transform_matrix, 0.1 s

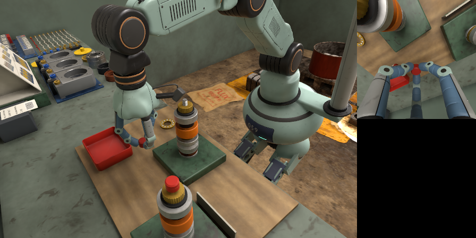R 584 79 1006, 0 -1 -100, 88 47 0, 16, tips 0 -15 145, 12 7 146, -16 9 146. Base. Camera 734 474 1365, -43 -68 -60, -81 58 -7
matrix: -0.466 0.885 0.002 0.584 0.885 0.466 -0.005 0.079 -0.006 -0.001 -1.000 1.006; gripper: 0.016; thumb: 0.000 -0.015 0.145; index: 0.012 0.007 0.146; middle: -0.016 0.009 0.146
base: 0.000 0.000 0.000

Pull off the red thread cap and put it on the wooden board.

matrix: -0.315 0.949 0.007 0.604 0.949 0.315 -0.004 0.077 -0.006 0.005 -1.000 0.979; gripper: 0.001; thumb: 0.000 -0.002 0.139; index: -0.005 -0.001 0.136; middle: 0.003 -0.002 0.135
